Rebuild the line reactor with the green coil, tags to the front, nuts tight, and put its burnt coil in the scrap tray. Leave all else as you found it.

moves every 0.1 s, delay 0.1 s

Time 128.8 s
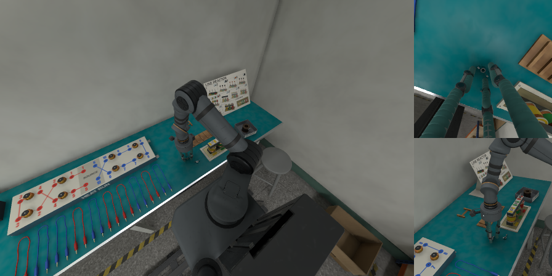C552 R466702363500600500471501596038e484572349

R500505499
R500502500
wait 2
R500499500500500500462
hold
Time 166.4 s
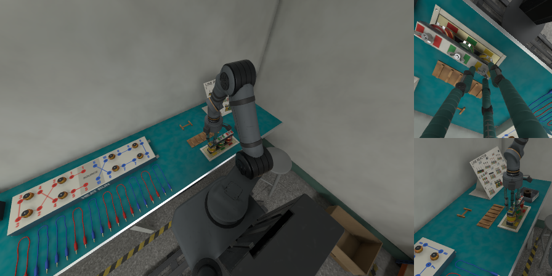C552 R507678380500600500537500407038e521555349

R500500500500500500462
hold
R500500500
hold
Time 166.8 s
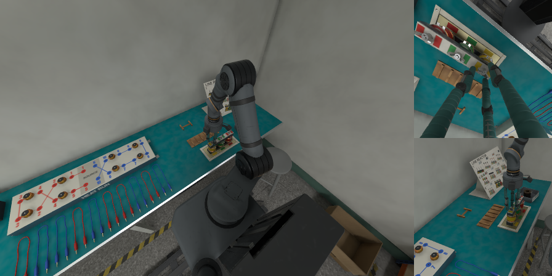C552 R507678380500600500537500407035e521555349

hold
hold
hold
hold
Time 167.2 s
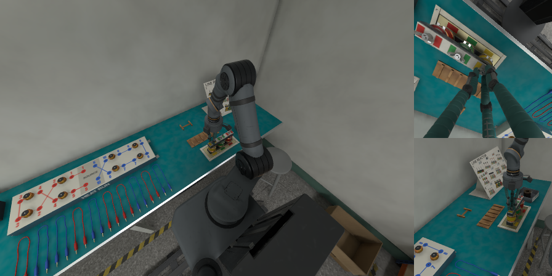C552 R507678380500600500537500407017e521555349

R500500500500503500500
R500500500500516500500
R500500500501531501500e503501497
R500500500501543501500
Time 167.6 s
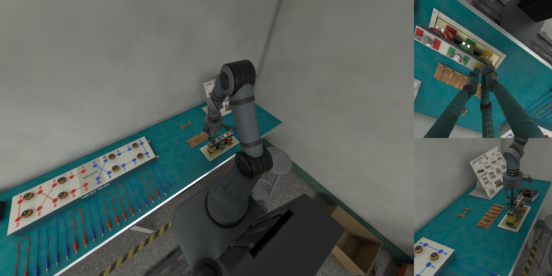C552 R507678380501600499527499404016e521556350

R500500500501550501500
R500500500500552501500
R500500500500552501500
R500500501501552500500
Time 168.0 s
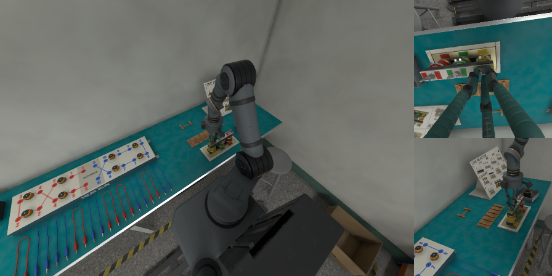C552 R507678380500600499459499409016e521555349

R500500501501553500500
R500500501501553500500
R500500501501552500500e501502498
R500500501501552500500
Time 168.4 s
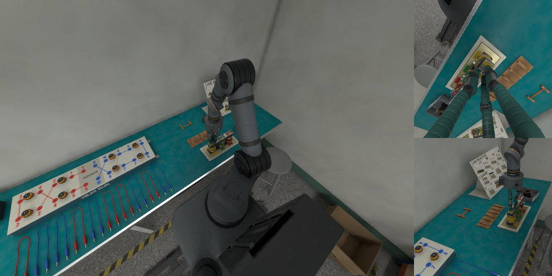C552 R507678379500600499406500466016e521555350

R501500501501553500500
R501500501501553500500
R501500501500552500500
R501500501500547500500
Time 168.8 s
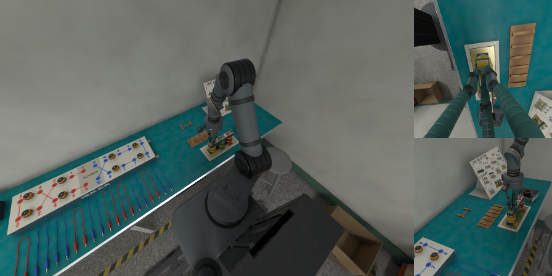C552 R507678379500600499409500542016e521555350

R501500501500540500500
R502500501500525500500
R502500501500511500500
hold
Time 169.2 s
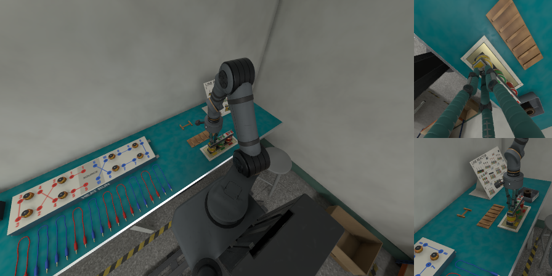C552 R507678379500600500442500582016e520554350

hold
R502500501500503499534
hold
R502500501500503500500
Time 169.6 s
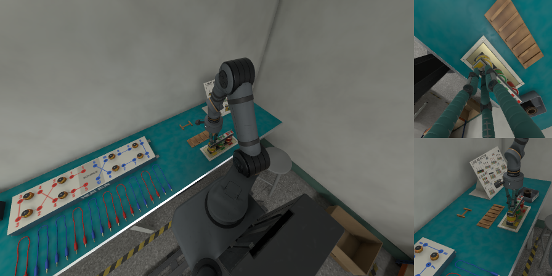C552 R506678379500600500444500583017e520554350

hold
hold
hold
hold
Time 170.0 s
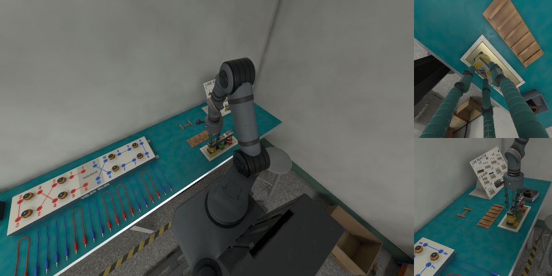C552 R507678379500600500446500584046e520554350

hold
R500498500
R500494500
R500489500
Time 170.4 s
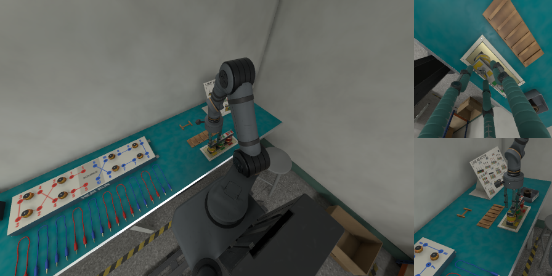C552 R507678379500600500446500584050e520554350

R500485500
R501479499
R501470498
R504462494
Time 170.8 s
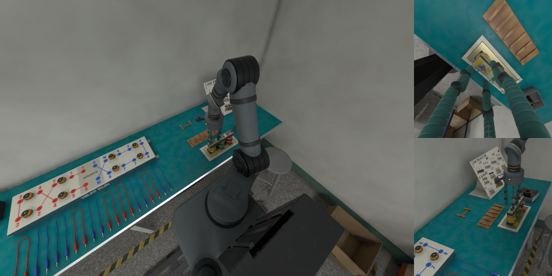C552 R507671379500600500446500584050e522551345

R508457488
R514461480
R520471473
R519482473
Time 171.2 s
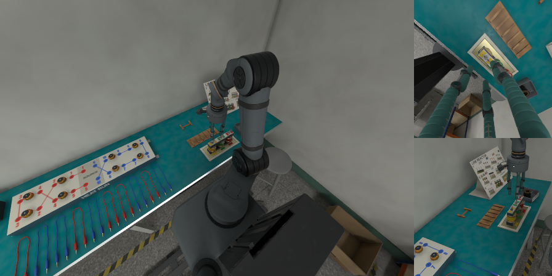C552 R510654374500600501446499584050e529543331

R514492480
R508499488
R503501495
hold
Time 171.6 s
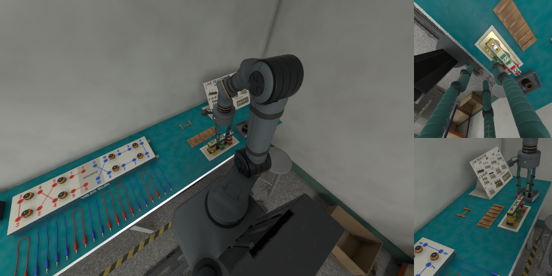C552 R516649366499600501446499584050e535541320

hold
hold
hold
hold
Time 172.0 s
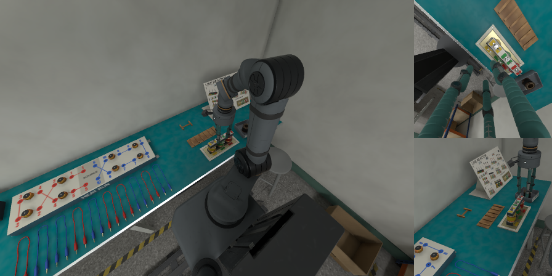C552 R517649365500600500446500584050e535541320

hold
hold
hold
hold
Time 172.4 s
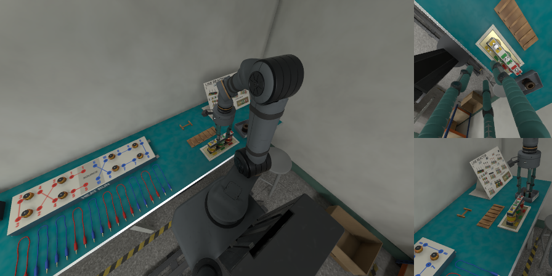C552 R517649365500600500446500584050e535541320

done
